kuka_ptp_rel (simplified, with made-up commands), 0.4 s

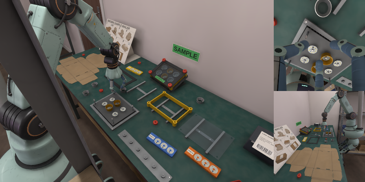R joints -21 22 114 -6 35 111, 396 156 98, 1 0 -100, 8 -100 0, 49, tips 0 -33 147, 28 16 147, -28 16 146. Torso joints 227. Base. Camera 26 -494 694, 48 59 -65, 75 -66 -4

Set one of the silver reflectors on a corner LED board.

PTP_REL {A1 -0.93, A2 4.01, A3 -9.36, A4 0.50, A5 5.56, A6 -14.98}
